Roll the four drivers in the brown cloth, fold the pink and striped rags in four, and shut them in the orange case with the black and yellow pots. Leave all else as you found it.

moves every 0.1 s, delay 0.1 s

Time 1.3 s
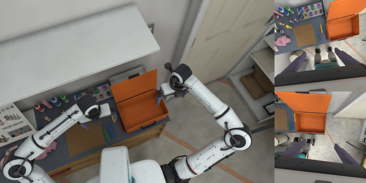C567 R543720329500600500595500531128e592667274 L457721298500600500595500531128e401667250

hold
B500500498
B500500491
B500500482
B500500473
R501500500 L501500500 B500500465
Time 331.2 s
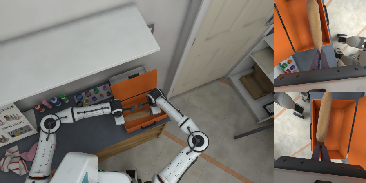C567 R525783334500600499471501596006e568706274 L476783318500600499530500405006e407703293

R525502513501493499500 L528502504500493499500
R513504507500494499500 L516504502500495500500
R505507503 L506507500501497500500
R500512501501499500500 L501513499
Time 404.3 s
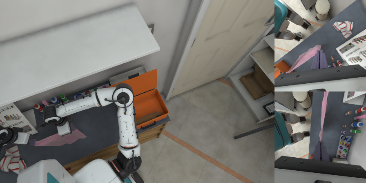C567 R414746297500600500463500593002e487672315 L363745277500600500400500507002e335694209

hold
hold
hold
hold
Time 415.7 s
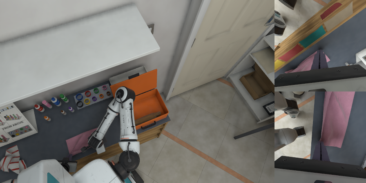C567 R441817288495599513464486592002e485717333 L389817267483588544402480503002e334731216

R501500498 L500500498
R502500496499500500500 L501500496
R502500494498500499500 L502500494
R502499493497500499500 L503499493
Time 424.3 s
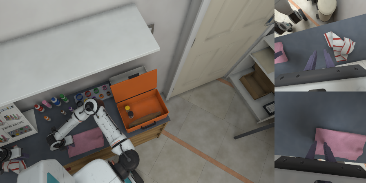C567 R388817282500600500593500537030e446719318 L326799262500600500405500469030e324719188

R501508501
R501506500
R501505500
hold
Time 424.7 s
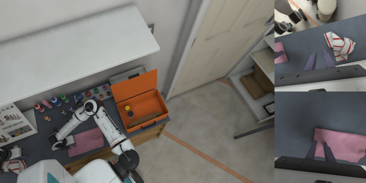C567 R389821282500600500593500537030e446720318 L326799262500600500405500469030e324719188

hold
R500502500
hold
R500502500500500500494
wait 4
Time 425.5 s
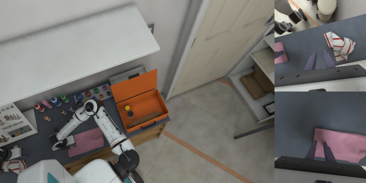C567 R389821282500600500593500537027e446720318 L326799262500600500405500469030e324719188

R501502501500500499497
hold
hold
R502502501500500500494
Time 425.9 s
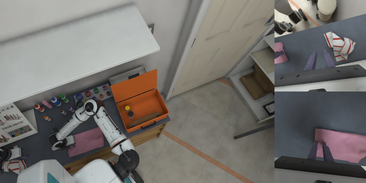C567 R389821282500600500593500537021e446720318 L326799262500600500405500469030e324719188

R503502501
R504502502500500499494
R505502502
R505502502501500499497
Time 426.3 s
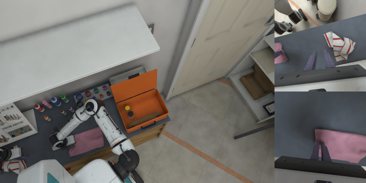C567 R389821282499600499593501537010e446720319 L326799262500600500405500469030e324719188

R506502502
R506502502500500500497
R505502502
R505502502500500499500
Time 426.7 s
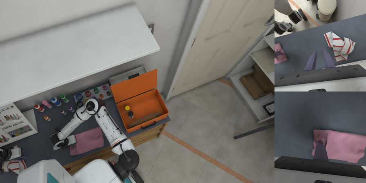C567 R391821283499600500593501537000e448720320 L326799262500600500405500469030e324719188

hold
hold
hold
R500501500
R498501499
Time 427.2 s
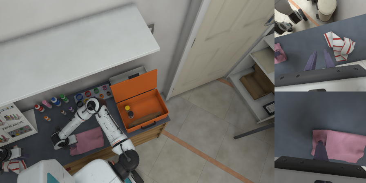C567 R392821283499600500593501537000e448720320 L326799262500600500405500469030e324719188

R495501498
R493501497
R492501496
R491501496
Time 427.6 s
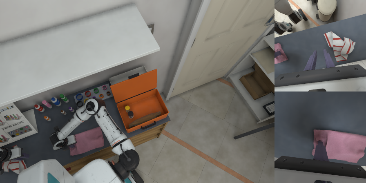C567 R390821283500600500593500536000e447720319 L326799262500600500405500469030e324719188

R491501496
R491501496
R493497497
R496493498
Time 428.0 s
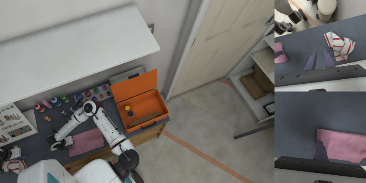C567 R386821281500600500593500536000e444721317 L326799262500600500405500469030e324719188

R498489499
R500486499500499500510
R507481499500496500509e507483504
R514477500500493500510
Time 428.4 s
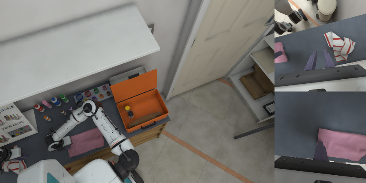C567 R385817280500600500593500537000e444719317 L326799262500600500405500469030e324719188

R514480500500493500500
R509486500500495500500 L500500500
R505493500
hold
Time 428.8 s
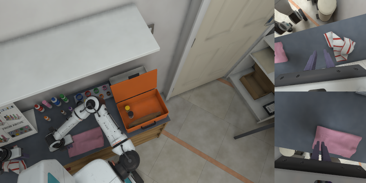C567 R391809280500600500589500545008e448712319 L326799262500600500405500469030e324720188

hold
hold
hold
hold
R497505501500501499511
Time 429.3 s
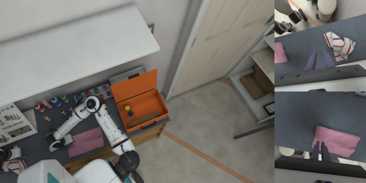C567 R391808280500600500589500546010e449712320 L326799262500600500405500469030e324720188

R495511502500503499532
R494516502501504498500
R493517503501505498540
R495517502501505499540
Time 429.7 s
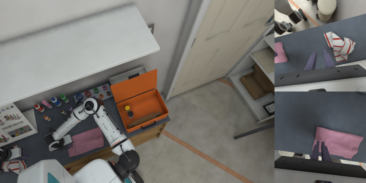C567 R389813281502600500591498542020e446715318 L326799262500600500405500469030e324720188

R497516501501505499525
R499514501
R500511501
R500509500
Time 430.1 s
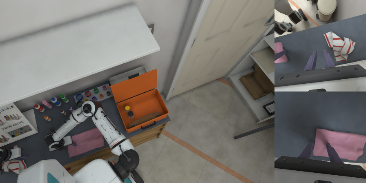C567 R388819282504600501593496536056e443720316 L326799262500600500405500469030e324720188

R499507500
R500504500
R500503500
hold
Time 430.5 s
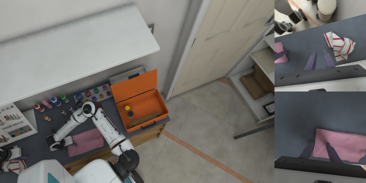C567 R388821282503600501593496536055e443721316 L326799262500600500405500469030e324720188

hold
R502502500500500499495
R503502501
R504502501
R505502502
R506502502501500498494
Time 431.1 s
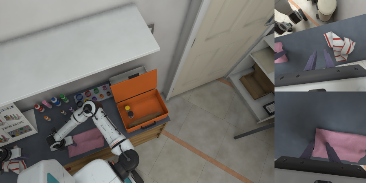C567 R388821282503600501593497537051e444721317 L326799262500600500405500469030e324720188

R506502502
R506502502501500498494e499496499
R507502502500500497500
R506502502500500498494
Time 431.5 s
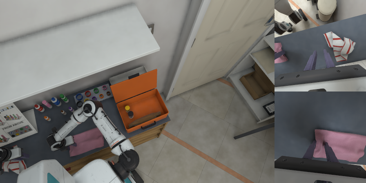C567 R389821282504600502593496536040e444720317 L326799262500600500405500469030e324720188

hold
R503502501501500499497
R503502501
hold
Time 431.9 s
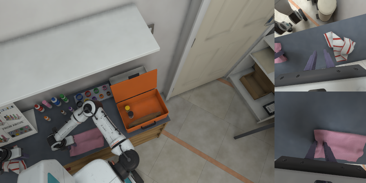C567 R390821283504600502593495536031e444720317 L326799262500600500405500469030e324720188

R503502501500500498494
R504502502
R506502502501500498494
R507502503501500497500
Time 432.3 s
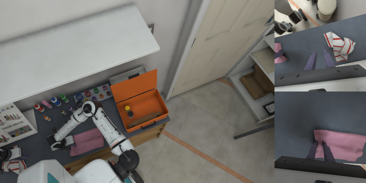C567 R390821283506600502593494536020e444720317 L326799262500600500405500469030e324720188

R507501502501500497494
R507501502
R507501502501500498495
R507500502
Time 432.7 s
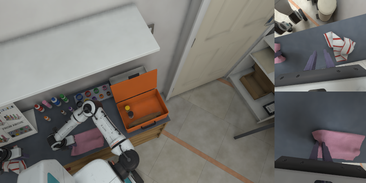C567 R392821284508600503593491536012e444720317 L326799262500600500405500469030e324720188

R506500502500500499497
hold
R501500501500500500497
hold
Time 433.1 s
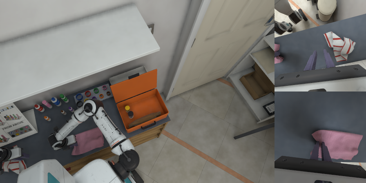C567 R394821284509600503593490536006e445720317 L326799262500600500405500469030e324720188

R500500500500500500497
hold
R500499500
R501497500
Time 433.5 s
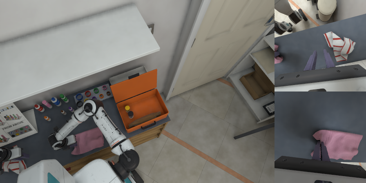C567 R394821284509600503593491536004e445720317 L326799262500600500405500469030e324720188

R501494501499499501500
R501491501499499503504
R502490501499500503500
R502489501499500502500
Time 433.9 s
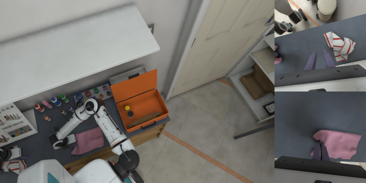C567 R395818285506600502593493537004e447718319 L326799262500600500405500469030e324720188

R501490501499500502500
R501492500
R500495500500500501500
R500498500
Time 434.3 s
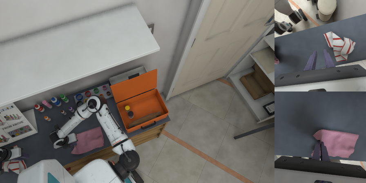C567 R395814285504600501593496537004e450715321 L326799262500600500405500469030e324720188

hold
hold
R503496501499501502500
R506491502498501504500
R509487504498501505500
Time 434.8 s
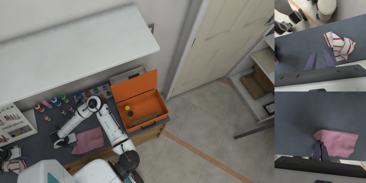C567 R396813285503600501593497536004e451715322 L326799262500600500405500469030e324720188

R512486504498501506500e527488512
R514487505497500507500e531489512
R516490505497500507500
R517492506497501508500
